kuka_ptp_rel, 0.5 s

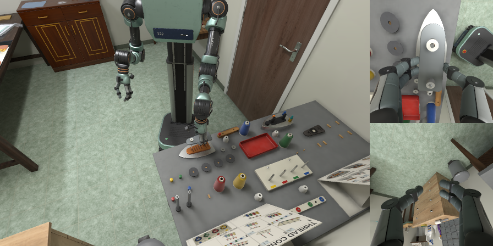R joints -15 8 138 0 -100 -64, 390 -278 188, 39 -11 -91, 36 93 5, 32, tips 0 -25 145, 12 24 147, -12 24 147. L joints 33 -5 68 -4 -101 29, 588 200 118, 0 0 -100, -89 -46 0, 42, tips 0 30 145, 12 -29 146, -12 -30 147. Torso joints 824. Base. Camera 1189 199 942, -65 -8 -76, -12 99 0

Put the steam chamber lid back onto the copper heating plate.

R: PTP_REL {A1 -0.05, A2 0.08, A3 0.04, A4 0.06, A5 0.03, A6 0.07}
R: GRIP(32.3)
L: PTP_REL {A1 0.12, A2 0.43, A3 -12.25, A4 0.42, A5 12.13, A6 0.58}
L: GRIP(27.5)
